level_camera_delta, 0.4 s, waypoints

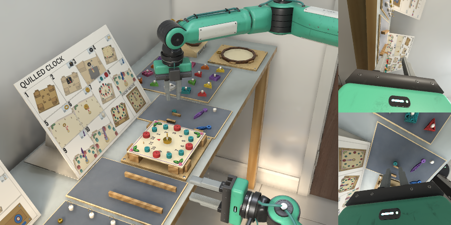R -5 694 1147, 0 100 0, 99 0 17, 22. L 44 708 736, -91 -1 42, 0 -100 -1, 44. Base. Camera 768, -1 55 83, 100 3 0

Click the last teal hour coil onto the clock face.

R502553508500521500500 L499501500500500500500 B500500500
